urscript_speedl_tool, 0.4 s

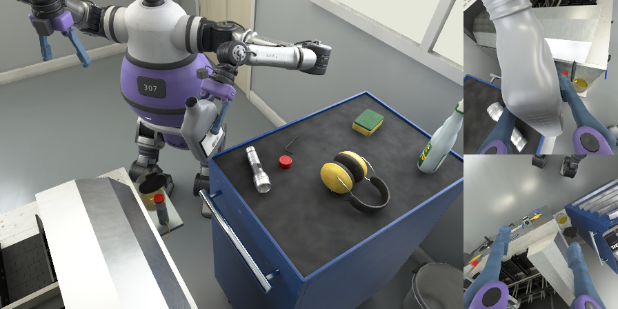R -427 487 807, 0 100 0, 97 0 -24, 100. L -68 628 709, -36 62 -69, -88 0 47, 55. Camera 1746, 1 72 69, 100 -1 0

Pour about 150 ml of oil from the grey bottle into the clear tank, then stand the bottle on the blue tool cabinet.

speedl(in_tool([0.001, -0.001, 0.000, 0.00, 0.00, 0.00]), a=5) # right
rq_move(0) # right
speedl(in_tool([-0.135, 0.190, 0.049, -0.20, -0.55, 0.20]), a=5) # left
rq_move(137) # left
